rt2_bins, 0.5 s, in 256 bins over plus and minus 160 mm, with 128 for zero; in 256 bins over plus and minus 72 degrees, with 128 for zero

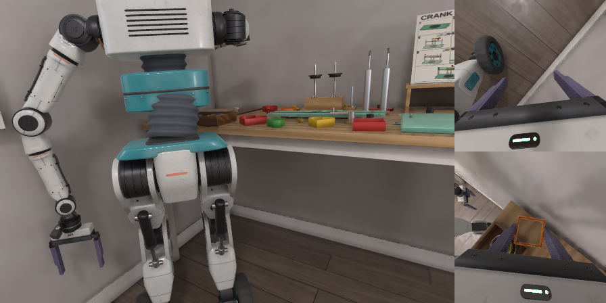R 518 24 932, 11 41 -91, 96 -26 0, 75. L 41 401 361, 0 0 -100, 0 100 0, 128. Base. Camera -868 -27 988, 95 -17 -26, -20 -98 -7

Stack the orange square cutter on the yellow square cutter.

0 128 127 128 128 128 128 114 129 128 128 128 128 128 0 67 132 114
